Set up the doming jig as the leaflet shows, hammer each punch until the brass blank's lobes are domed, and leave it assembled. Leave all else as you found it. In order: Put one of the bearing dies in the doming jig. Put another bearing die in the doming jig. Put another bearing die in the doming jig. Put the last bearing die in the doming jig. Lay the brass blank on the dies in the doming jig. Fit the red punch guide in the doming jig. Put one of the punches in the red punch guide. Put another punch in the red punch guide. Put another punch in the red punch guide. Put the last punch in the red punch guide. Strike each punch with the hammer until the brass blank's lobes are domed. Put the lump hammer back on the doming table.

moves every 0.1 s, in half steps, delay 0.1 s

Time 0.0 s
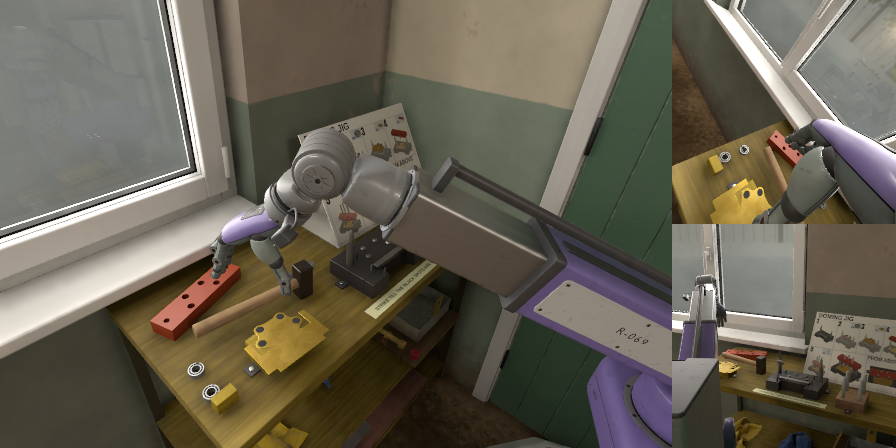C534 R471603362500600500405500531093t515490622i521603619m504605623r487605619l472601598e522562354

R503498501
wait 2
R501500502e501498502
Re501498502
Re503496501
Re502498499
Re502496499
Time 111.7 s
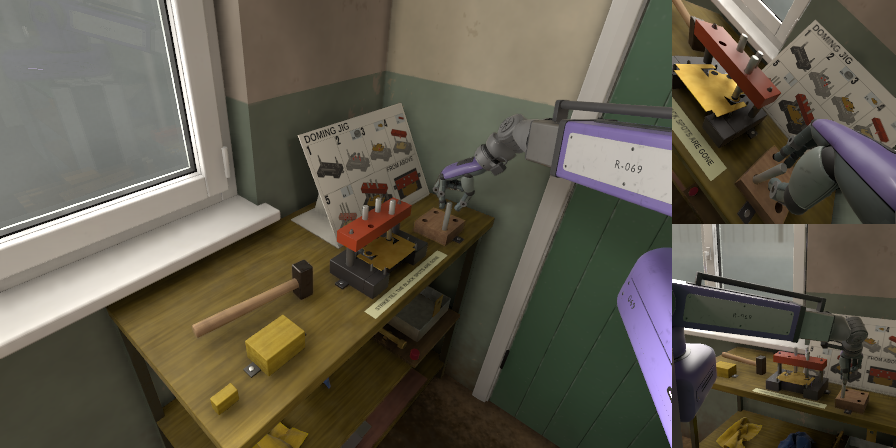C534 R576628466502600499412502547023t515529622i524566623m506566622r491531578l482532570e604572432

R500500500
R500500500500498500500
hold
hold
R499498498t500501501i500497500
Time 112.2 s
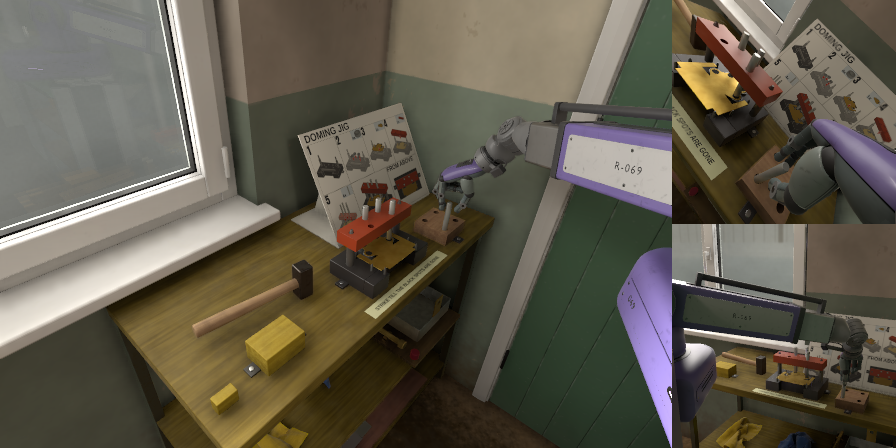C534 R576629466502600499412502547023t515529622i524566623m506566622r491531578l482532570e604572433

Rt500504500i500494499m500496500
Rt500505500i500494499
Rt500505500i500495499
Rt500504500m500496501
Rt500504500
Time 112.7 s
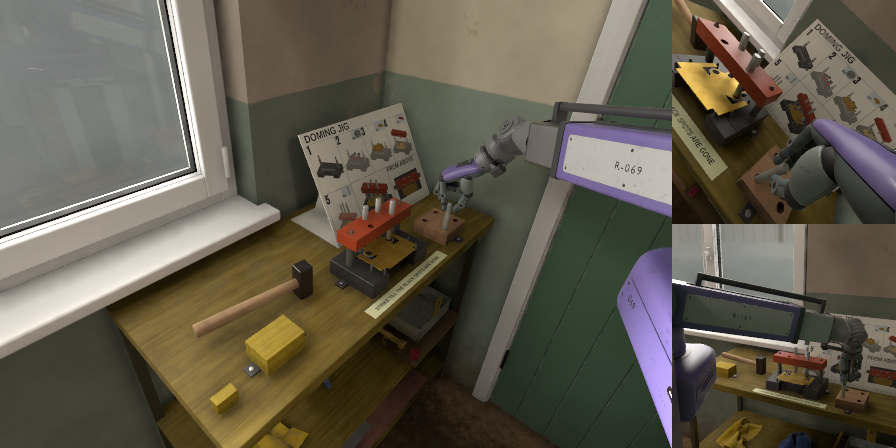C534 R576629466502600499412502547012t515534622i524559622m506562622r491531578l482532570e604572432

Rt500504500m500496500
Rm500496500
Rt500502499i499503501m500498499
Rt500507497i499500500m500497498r500499497l501500498
Rt501510495i499498499m500495497r500499496l502499496
Rt500505498i500499500m500497499r500499496
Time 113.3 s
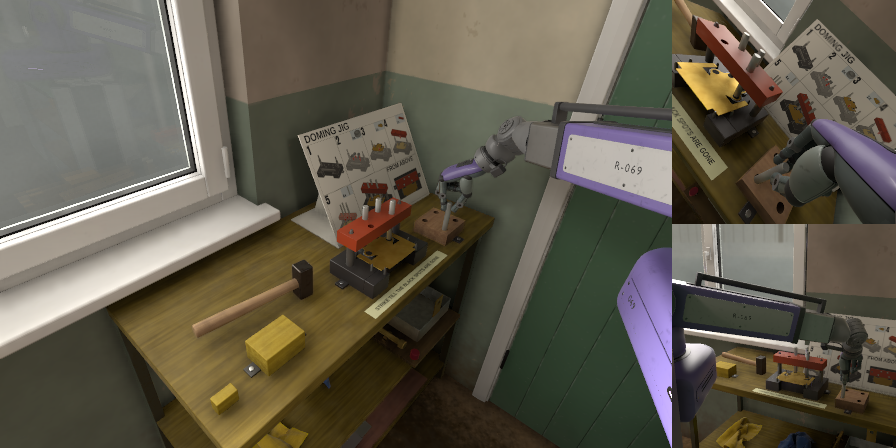C534 R576629466502600499412502547008t516538622i523561622m506559623r491531577l482532569e604572432

Rt500505498i500498499m500496498r500499496l502499496
Rt500506498i499497499m500495498r500499496l501499496
Rt500507497i499496499r500499496l501499496
R500494500r500499496l501499496
R500472500r500499496l501500497
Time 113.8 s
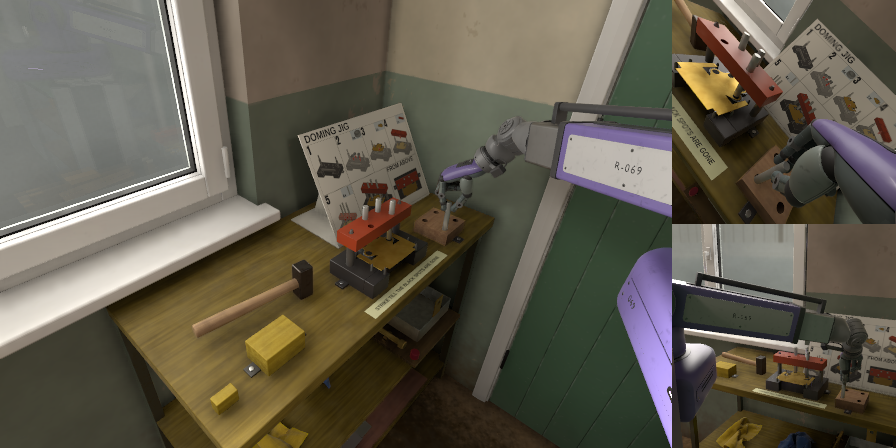C534 R576629466502600499412502547007t516538621i523560622m506558622r492530572l483530563e604572432

R499448498r500499496l501500497
R491426489500496500500r500499496
R479416476500490500500
R461428454500480500500t500509497i499496499m500494498r500500496l500501499
R442448433500470500500t500511496i499495499m500493497l500501499
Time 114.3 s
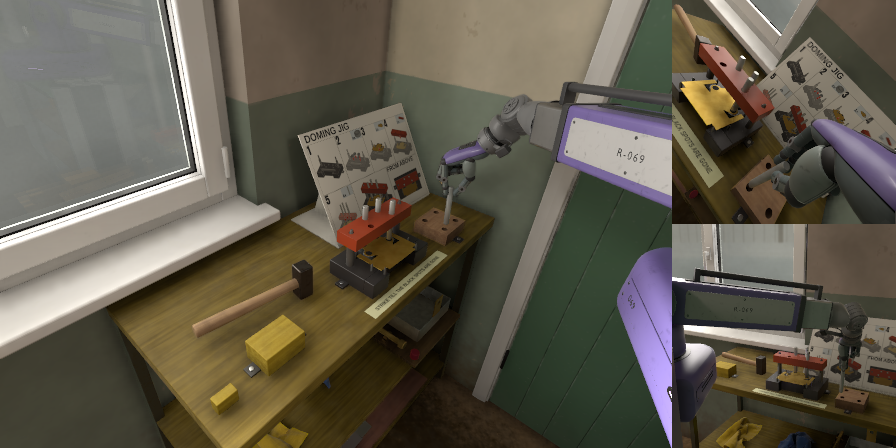C534 R574615464502600500410502544006t516538621i523560622m506558622r492528568l484530559e603560431

R431460423500464500500
R425460425498464501500r500500497
R422460433498462501500m499493497
R418458439498462501500
R413460448498464501500
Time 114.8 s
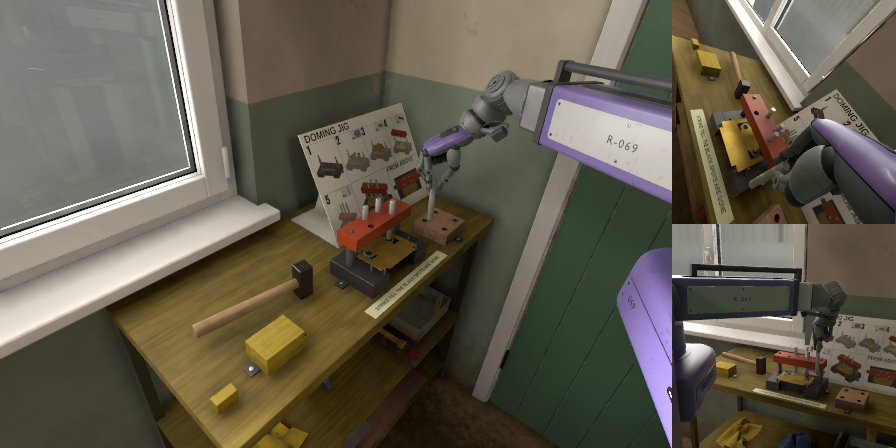C534 R555602445502600501401502511006t516538621i523560622m506558622r492528565l483531557e586549420

R407460455498464501500
R404464462499464503500
R402468468499466503500
R415486473498466501500
R435504480498466501500
